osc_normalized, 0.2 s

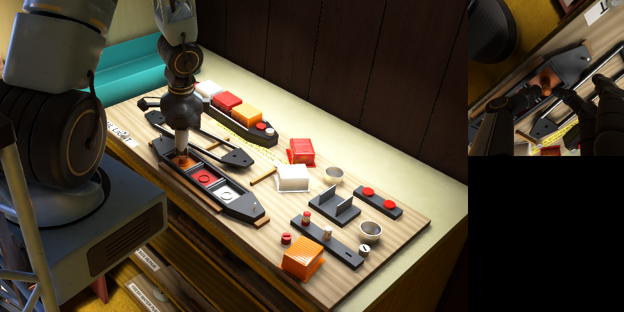R 512 187 74, 9 7 -99, 74 66 12, 19, tips 0 -20 174, 30 95 177, 0 22 177, -30 95 177. Base. Camera -222 -559 827, 63 50 -60, 64 -76 4

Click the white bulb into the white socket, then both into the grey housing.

[0.001, 0.000, 0.102, 0.000, 0.000, 0.000, 0.69, 0.000, -0.019, 0.007, 0.000, 0.109, -0.057, 0.000, 0.000, 0.007, 0.000, 0.109, -0.057, 0.000, 0.000, 0.000]
